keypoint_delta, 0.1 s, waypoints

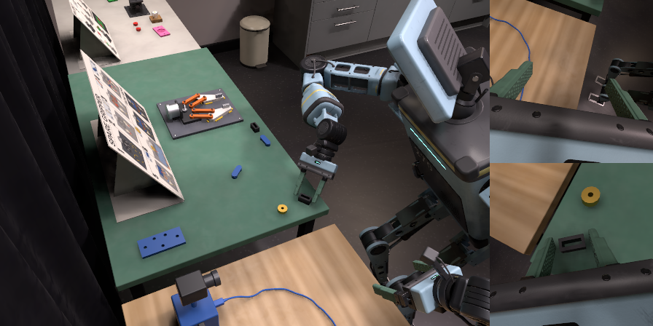R 201 912 790, -36 71 -61, -86 0 50, 51. L 352 778 437, -34 71 62, 87 0 48, 110. Base. Camera 938, 1 70 71, 100 -1 0

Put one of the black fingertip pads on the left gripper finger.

R499503498501502500501502500 L500500499501500500500500502
